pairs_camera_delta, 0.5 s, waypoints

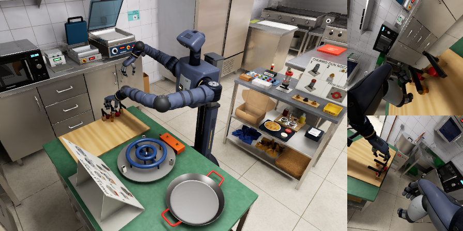R -332 -311 1652, -2 81 58, -86 28 -42, 36, tips 15 22 124, 21 72 125, 4 73 126, -13 73 122, -28 75 110. L -429 -40 1489, -34 85 40, 75 50 -44, 38, tips 15 -20 125, 23 -74 126, 6 -73 125, -10 -40 66, -21 -39 59. Base. Camera 1819, 2 -81 -59

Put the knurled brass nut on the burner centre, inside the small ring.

R: position x=+0 y=+0 z=+0 rotation rx=+0.0 ry=+0.1 rz=+0.0 grip=+1 thumb thumb_x=+0 thumb_y=+0 thumb_z=+0 index index_x=+0 index_y=-1 index_z=+0 middle middle_x=+0 middle_y=+0 middle_z=+0 little little_x=+0 little_y=+0 little_z=+0 | L: position x=-2 y=+51 z=+36 rotation rx=+0.4 ry=-0.1 rz=+0.2 grip=+1 thumb thumb_x=+0 thumb_y=+0 thumb_z=-1 index index_x=+0 index_y=+0 index_z=+0 middle middle_x=+0 middle_y=+0 middle_z=+0 ring ring_x=+0 ring_y=+0 ring_z=+1 little little_x=+0 little_y=+0 little_z=+1 | base forward=+0 left=+0 turn_left=+0.0
